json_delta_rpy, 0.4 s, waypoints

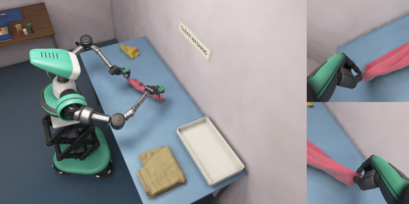R 706 -148 912, 15 9 -99, 85 50 17, 0, tips 16 41 123, 16 56 124, 7 45 63, -10 43 56, -22 42 51. L 549 121 913, 14 8 -99, -85 -51 -16, 0, tips 15 -41 123, 17 -54 125, 7 -45 63, -10 -43 56, -22 -42 51. Base. Camera 124 -1248 2320, 28 57 -77, 91 -42 2

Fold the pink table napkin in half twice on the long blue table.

{"right": {"position": {"x": -30.1, "y": -17.5, "z": -26.7}, "rotation": {"roll": -1.0, "pitch": 1.9, "yaw": -0.1}, "thumb": {"thumb_x": 3.7, "thumb_y": 27.9, "thumb_z": -14.7}, "index": {"index_x": 6.0, "index_y": -29.3, "index_z": -16.3}, "middle": {"middle_x": -0.1, "middle_y": -0.3, "middle_z": 0.5}, "ring": {"ring_x": -0.1, "ring_y": 0.3, "ring_z": -0.2}, "little": {"little_x": 0.6, "little_y": -0.7, "little_z": 0.3}}, "left": {"position": {"x": -29.6, "y": -18.0, "z": -26.9}, "rotation": {"roll": -1.0, "pitch": 2.1, "yaw": 0.0}, "thumb": {"thumb_x": 4.3, "thumb_y": -29.3, "thumb_z": -15.4}, "index": {"index_x": 6.1, "index_y": 30.8, "index_z": -17.8}, "middle": {"middle_x": 0.0, "middle_y": 0.7, "middle_z": 0.2}, "ring": {"ring_x": -0.4, "ring_y": 0.4, "ring_z": -0.2}, "little": {"little_x": 0.7, "little_y": 0.7, "little_z": 0.5}}}
